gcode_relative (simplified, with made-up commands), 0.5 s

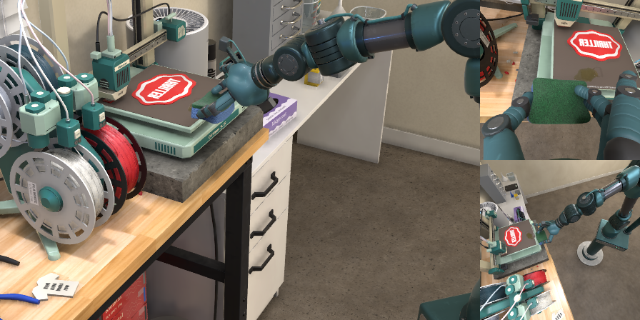R 475 -507 202, 49 -63 -61, -70 -70 16, 63, tips 0 -46 144, 35 88 141, 12 29 146, -12 42 147, -35 88 141. Camera 922 979 960, -28 -82 -50, -95 31 2

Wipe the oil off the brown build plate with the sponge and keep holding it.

G91 G1 X-20.7 Y-23.7 Z5.0 A0.0 B0.5 C0.0 S47.4
M100 (middle) 0.0 -1.4 0.0
M100 (ring) 0.0 -1.4 -0.6
